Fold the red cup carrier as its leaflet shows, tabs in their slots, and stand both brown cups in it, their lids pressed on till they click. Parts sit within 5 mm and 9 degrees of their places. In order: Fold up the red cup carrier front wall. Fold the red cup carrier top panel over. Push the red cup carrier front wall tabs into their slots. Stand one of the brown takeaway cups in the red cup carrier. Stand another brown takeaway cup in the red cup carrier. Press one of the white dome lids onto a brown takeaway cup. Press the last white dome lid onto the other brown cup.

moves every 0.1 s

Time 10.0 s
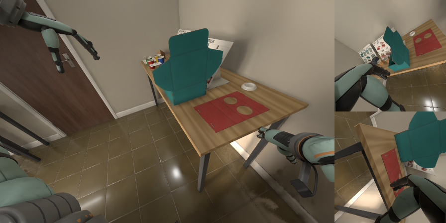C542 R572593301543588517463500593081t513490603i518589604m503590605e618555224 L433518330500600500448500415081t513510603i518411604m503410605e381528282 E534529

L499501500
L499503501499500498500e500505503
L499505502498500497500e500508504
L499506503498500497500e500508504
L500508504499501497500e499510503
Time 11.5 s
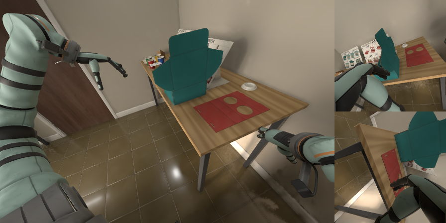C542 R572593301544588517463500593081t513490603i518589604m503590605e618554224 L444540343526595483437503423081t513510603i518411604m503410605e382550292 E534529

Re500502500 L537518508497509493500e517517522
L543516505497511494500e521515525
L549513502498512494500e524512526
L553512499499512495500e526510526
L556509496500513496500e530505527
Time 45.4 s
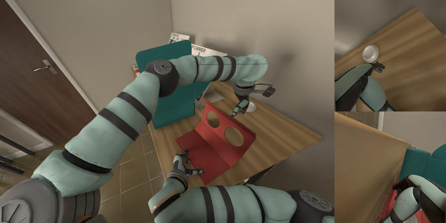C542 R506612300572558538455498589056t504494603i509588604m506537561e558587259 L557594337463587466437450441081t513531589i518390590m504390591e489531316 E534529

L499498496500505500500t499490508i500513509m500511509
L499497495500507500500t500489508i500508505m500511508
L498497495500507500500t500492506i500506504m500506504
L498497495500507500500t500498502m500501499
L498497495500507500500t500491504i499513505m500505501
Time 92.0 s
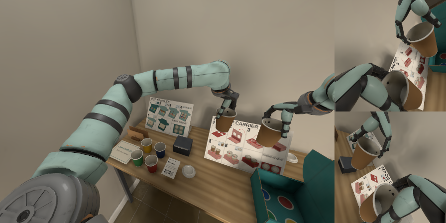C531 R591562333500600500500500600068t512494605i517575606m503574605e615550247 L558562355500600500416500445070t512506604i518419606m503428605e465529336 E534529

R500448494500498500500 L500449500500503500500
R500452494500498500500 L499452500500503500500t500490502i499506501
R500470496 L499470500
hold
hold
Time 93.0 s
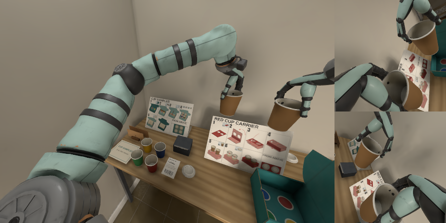C531 R592544331500600500497500600068t512494605i517575606m503574605e613538247 L558544355500600500414500449070t512506604i517420607m504428606e469522332 E534529

B498483508
B498478509
B497473511
Li500503500 B497468514
B496463516
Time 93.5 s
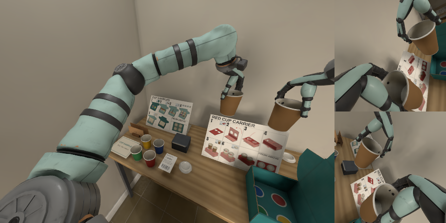C531 R592544331500600500497500600068t512494605i517575606m503574605e613538248 L558544355500600500414500449070t512506604i517420607m504428606e469522332 E534529

R500498497 B496459518
B496455520
B495451521
B495448523
B495444524
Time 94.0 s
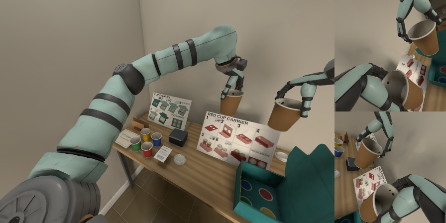C531 R592544331500600500497500600068t513494605i517575606m503574605e613538248 L558544355500600500414500449069t512506604i517421606m504428606e469522332 E534529

B494441526
B494438527
B494436528
B494434529
B494431530
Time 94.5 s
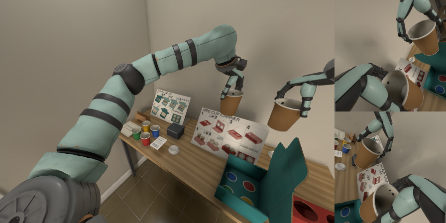C531 R592544331500600500497500600068t513494605i517575606m503574605e613538248 L558544355500600500414500449069t512506604i517421606m504428606e469522332 E534529

B494429531
B493429531
Li501501501m499508499 B493428531
B494428531
B494428532
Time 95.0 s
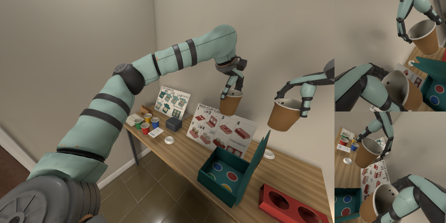C531 R592544331500600500497500600068t513494605i517575606m503574605e612538249 L558544355500600500414500449071t512506604i518418606m503428606e468522333 E534529

Li500505501 B494427532
B494428531
B493429531
B493431530
B494432530
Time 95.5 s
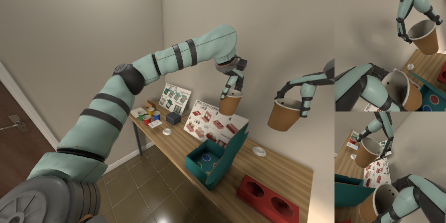C531 R592544331500600500497500600067t513494605i517575606m503574605e612538249 L558544355500600500414500449070t512506604i518419607m503428606e468522333 E534529

B494434529
B494437527
B495440526
B495443525
B495446524
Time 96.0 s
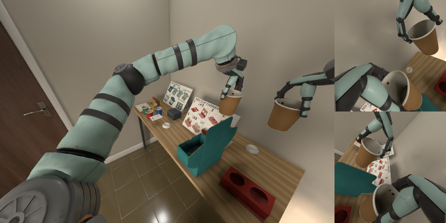C531 R592544331500600500497500600067t513494605i517575606m503574605e614538248 L558544356500600500414500449070t512506604i518419607m503428606e469522331 E534529

B495449522
B495453520
B496457519
B496461517
R498499501 B496466515
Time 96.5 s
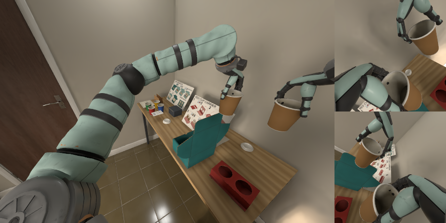C531 R592544331500600500497500600067t513494605i517575606m503574605e612538249 L558544355500600500414500449070t512506604i518419607m503428606e468522333 E534529

B497471513
B498475511
B498480509
Li499503500m501508499 B498485507
B499490504
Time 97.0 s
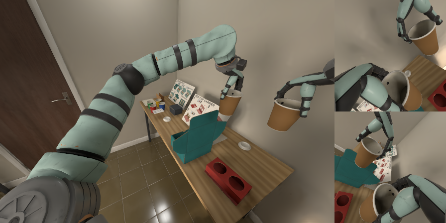C531 R592544331500600500497500600067t513494605i517575606m503574605e612538248 L558544355500600500414500449070t512506604i518419607m503428606e468522332 E534529

B500495502
hold
hold
hold
hold
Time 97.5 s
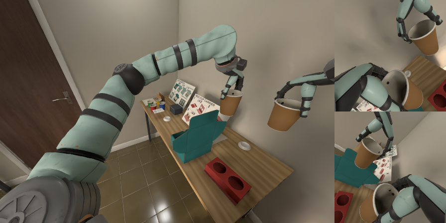C531 R592544331500600500497500600067t513494605i517575606m503574605e613538248 L558544355500600500414500449070t512506605i517420606m503428606e468522332 E534529

hold
R500502498 L501502497
R497521499500503500500 L503521498
R495541500500506500500 L506541499500501500500
R494550501500506500500 L507550499500502500500
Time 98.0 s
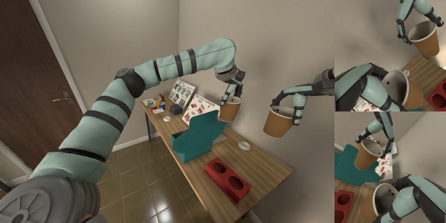C531 R591554331500600500502500600067t513494605i517575606m503574605e615544247 L560553355500600500414500449070t512506605i517420606m503428606e468527335 E534529

R494551501500506500500 L507551499500502500500
R493550500500506500500 L507551498
R493550499500506500500 L507550497500502500500
R493550499500506500500 L507550497
R494551499500506501500 L507550497500501499500
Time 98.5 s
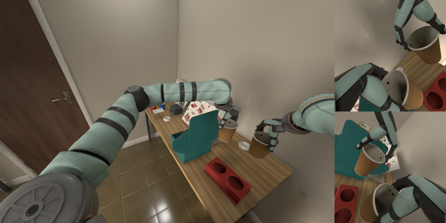C531 R587583332500600500514500599067t513494605i517575606m503574605e617559245 L564583355499600500412499452070t512506605i517420606m503428606e470541338 E534529

R494551500500507501500e496533500 L507550498500501499500
R493550500500507500500 L507551498500502500500
R494550500500506499500 L507551499e511528498
R494550500500506500500 L507550498501501500500
R495549500500505500500 L506548498501501499500
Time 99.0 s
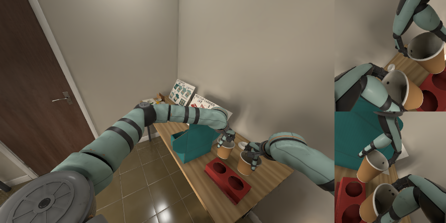C531 R585612332499600500526500597067t513494605i517575606m503574605e614576244 L569612354499600500411499454070t512506605i517420606m503428606e475557338 E534529

R496547499500504500500 L504547498500501499500
R497544499 L502545499
R497539499501501500500 L500540499
R499523499 L499522499
L499505499501500500500
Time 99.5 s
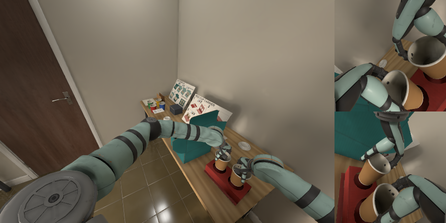C531 R583634332499600500530500595067t513494605i517575606m503574605e609588242 L570634354500600500411500455070t512506605i517420606m503428606e478571335 E534529

hold
hold
R499498499
hold
hold
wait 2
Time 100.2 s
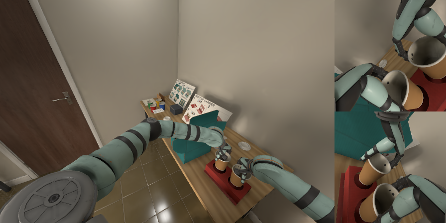C531 R583635332499600500530500595067t513494605i517575606m503574605e610589243 L570634354500600500411500455070t512506605i517420606m503428606e478571335 E534529

R501507500498500500500 L501506499501500501500
R502517502497500501500 L502516499502500502500
R502521502497500501500 L501522499502500502500
R501522501 L500524499
R500522499 L499524499
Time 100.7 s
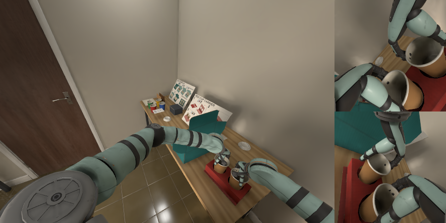C531 R584645333498600496530505595067t513494605i517575606m503574605e606592244 L571645354497600502410498455070t512506605i517420606m503428606e482576333 E534529

R499520498500500500500 L499521498
R499516499 L499516498e506508495
R499512499 L499511499
R500506499 L499505500
hold
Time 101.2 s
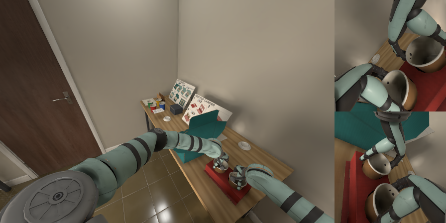C531 R584652333498600496530505595067t512494605i517575606m503574605e604595244 L571652355497600502411498455070t512506605i517420606m503428606e484580331 E534529

hold
R499498499t499508501i500496500m500495500 Lt499492502i500502501m500506500
Rt500502501i500499500m500498500 L499498499t500497501i500501500m500502500
Rt500499500i500501500m500501500 Lt500501500i500501500m500499500
Rt500498500i500502500m500502500 Li500499500
Rt500499500i500502500m500502500 Lt501500500i500498500m500498500
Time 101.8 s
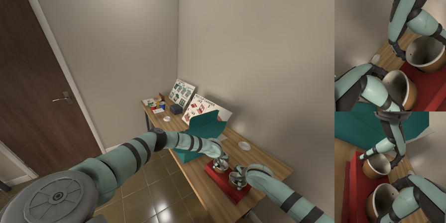C531 R584652333498600496530505595072t512491604i517577606m503575605e604595244 L571652354497600502411498455075t512509604i517417606m503426606e484580331 E534529

Rt500499500i500502500m500502500 Lt500501500i500498500m500498500
Rt500496498i500507500m500507500 Lt500504499i500496499m500493500
Rt500488494i500517496m500517498 Lt500511494i500488494m500483498
Rt501487492i500518494m500518496 Lt500512493i501485492m500481496
R499495499t499492496i500510496m500512497 L499495499t500508495i501489494
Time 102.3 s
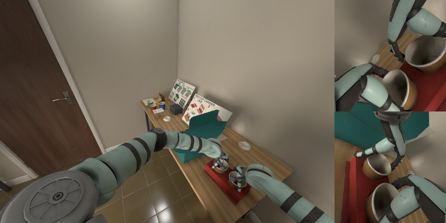C531 R584652333498600496530505595081t513479598i518595602m503593603e604595243 L571652354497600502411498455081t512521598i517405602m503408604e484580331 E534529

R499480499t498500499 L499479499t500501499i501496497
R500465499t499504502 L499461499t501496503i500501500
R505458495t499505502e514479499 L495452499499499500500t501495502i500501500
R511457491500499500500 L492450499499498500500t500497501i500499499
R521460485500498500500 L489448500500497500500
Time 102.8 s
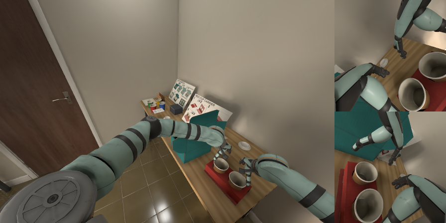C531 R587635331499600496529504596081t511483600i518596601m503595602e611587242 L570633354498600502411499454081t513517600i518408603m503404602e478569336 E534529

R529464480500497500500t502500500 L485446501500496500500i500497498
R532466477501497500500 L484446501499495500500i500497498e483465508
R532467477501497499500 L484446501499495500500i500497498
R532467477500497499500 L483445501499496500500i500497498
R532467477500497500500 L483446501499496500500i500497498
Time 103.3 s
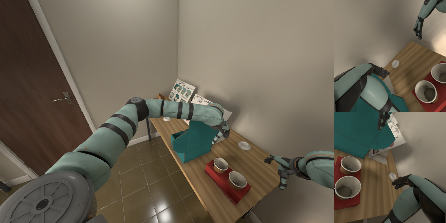C531 R606615319500600498523502597081t513484600i518596601m503595602e622576228 L560601355499600501416500446081t512517600i517408603m503404602e467551340 E534529

R533466478501498500500 L483446501499495500500i500496498
R533466478501498500500 L483445501499495500500
R532467477500497500500 L483446501499496500500
R532467477500497499500 L483446502499495500500
R531467478500497499500 L483446502500495500500
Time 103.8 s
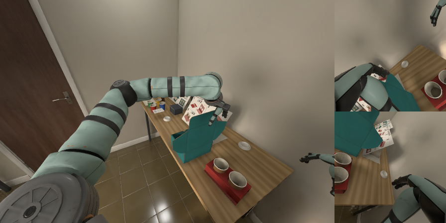C531 R625597308501600500518500598081t513484600i518596601m503595602e629565214 L552572356500600500421500439081t512517600i517408603m503404602e459535338 E534529

R529469479501497500500 L484449501500496500500
R518480487 L489468500
hold
hold
L499500501
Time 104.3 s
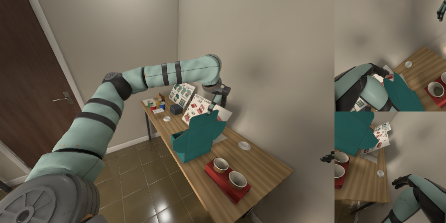C531 R632591304500600500516500599081t513484600i518596601m503595602e630561208 L548561356500600500423500437081t512517600i517408603m503404602e456528336 E534529

hold
hold
R498498498 L498498498
R498498498 L498498498
hold
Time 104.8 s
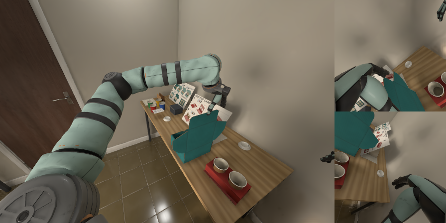C531 R632590304500600500516500599081t513484600i518596601m503595602e630560208 L548561356500600500423500437081t512517600i517408603m503404602e456528336 E534529

hold
hold
B502504499
B506511497
R497498501 B510518495
R496498504499500499500 L495501505499499499500 B514525492
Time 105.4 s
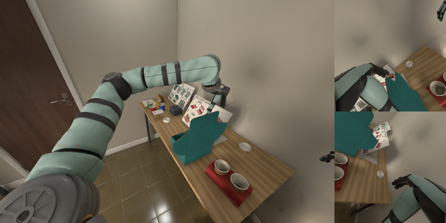C530 R631591305500600501516499599081t513484600i518596601m503595602e629561209 L548561357500600501423500436081t512517600i517408603m503404602e456529337 E534529

B519532490
B523538489
B525544487
B528548486
B531552485
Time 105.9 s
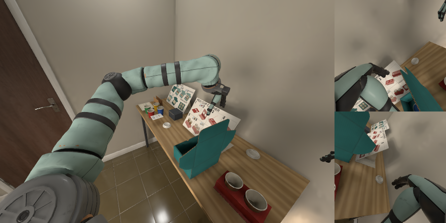C531 R632590304501600500516500599081t513484600i518596601m503595602e631560207 L548561357500600500423500436081t512517600i517408603m503404602e457529334 E534529

B532555483
B533558482
B534559483
B535559483
L499498499 B535559482
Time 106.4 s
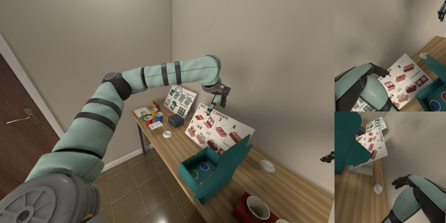C531 R632590304501600500516500599081t513484600i518596601m503595602e632560206 L548561356500600500423500436081t512517600i517408603m503404602e458528333 E534529

B533557483
B531554484
B529551485
B527546486
B524541488
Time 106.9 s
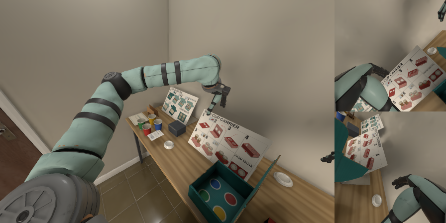C531 R632590303501600500516500599081t513484600i518596601m503595602e632560206 L548561356501600500423500436081t512517600i517408603m503404602e457528333 E534529

B521536490
B517530491
B513522493
B508514496
B504507498
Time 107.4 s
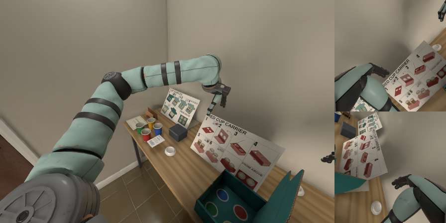C531 R632590303501600500516500599081t513484600i518596601m503595602e631560206 L548561356500600499423500436081t512517600i517408603m503404602e457528334 E534529

hold
hold
hold
hold
hold
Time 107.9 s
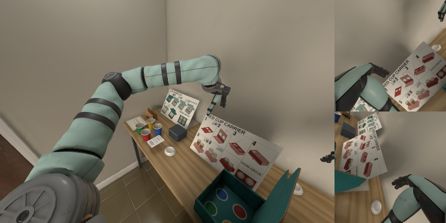C531 R632590304501600500516500599081t513484600i518596601m503595602e629560209 L548561356500600500423500436081t512517600i517408603m503404602e456528337 E534529

hold
hold
hold
hold
L497501500t500499501i500498499m500501501
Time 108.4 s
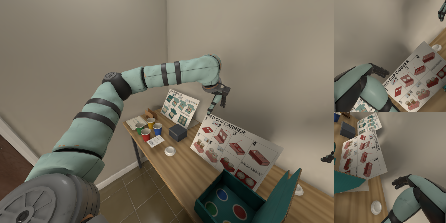C531 R632590304501600500516500599081t513484600i518596601m503595602e630560208 L548561356500600500423500436081t512517600i517408603m503404602e456528336 E534529

L487517509500498500500t500494503i500506502m500506503
L477534518500496500500
L472541521500495500500t500494503m500506502
L471542521500495500500t500496502i501498500m500501500
L472541520500496500500t500496501i501500500m500501500
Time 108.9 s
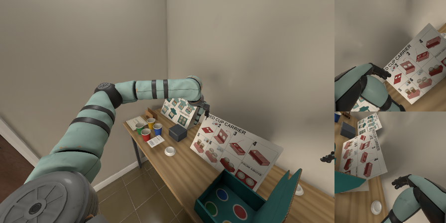C531 R632590304501600500516500599081t513484600i518596601m503595602e630560208 L535581366500600500428500430081t512510604i518415606m503410605e446537338 E534529

L473541520500496500500t500499500i500498499m500503500
L473541520500495500500t500496501i500501500m500504500
L473541520500495500500t500500501i500498499m500502500
L473541520500495500500
L472542520500495500500i500498500
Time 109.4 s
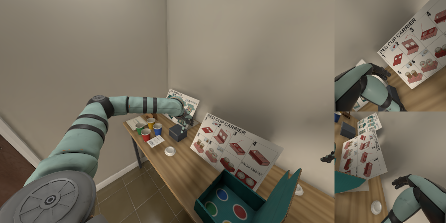C531 R632590304501600500516500599081t513484600i518596601m503595602e630560208 L520605377500600499435500424081t512508604i518414605m503413605e435548338 E534529

L473541520501496500500
L473541520501496500500
L473541520500495500500
L473541519500495500500e497517499
L474541519501495500500
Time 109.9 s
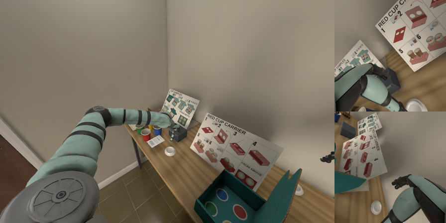C531 R632590304501600500516500599081t513484600i518596601m503595602e630560208 L505629388500600499442499419081t513508604i518413605m503413605e430559337 E534529

L476541518501496500500
L480543515501497500500
L485543511501497500500
L491543506
L496540502
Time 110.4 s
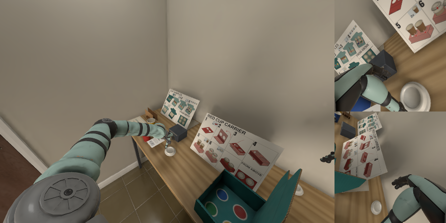C531 R632591304501600500516500599081t513484600i518596601m503595602e630560208 L496654395500600499446499416081t513508604i518413605m503413605e432572336 E534529

L499523500
L500506499
hold
hold
hold
hold
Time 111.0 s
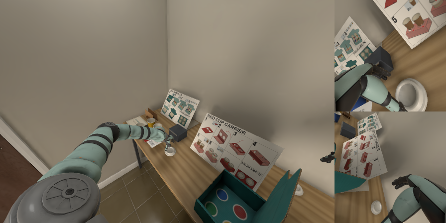C531 R632591304501600500516500599081t513484600i518596601m503595602e630560208 L496658395500600500446500416081t513508604i518413605m503413605e434577335 E534529

L501498500
hold
L501498499
hold
hold
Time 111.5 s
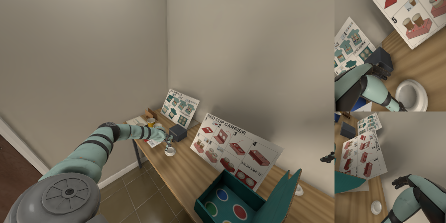C531 R632591304501600500516500599081t513484600i518596601m503595602e630560208 L497658395500600500446500416081t513508604i518413605m503413605e434577335 E534529

L499498499
L499505498t500496501i500504500m500506500
L499516497
L499522498i500504500m500506500
L500523498t500497500i500505500m500506500
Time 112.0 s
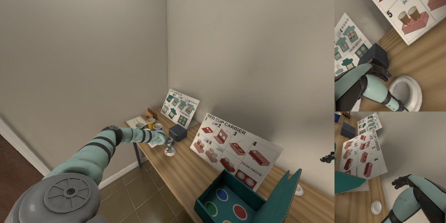C531 R632591304501600500516500599081t513484600i518596601m503595602e630560208 L497665395500600500446500416073t513504604i518418605m503419605e436581335 E534529

L499516498i500505500m500506500
L499506498i500505500m500505500
Lt500499499i500505500m500505500
Lt500496500i500505500m500505501
Lt500497500i500505500m500505501
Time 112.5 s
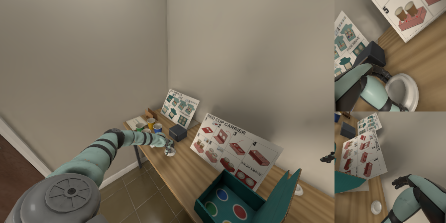C531 R632591304501600500516500599081t513484600i518596601m503595602e630560208 L497669395500600500446500416063t513502604i518426605m503426605e438584334 E534529

Lt500499500i500499500m500502500
Lt500494501i500502500
Lt500488501i500505500m500502500
Lt500485501i500508500m500503500
Li500508500m500504500
Li500508500m500505500
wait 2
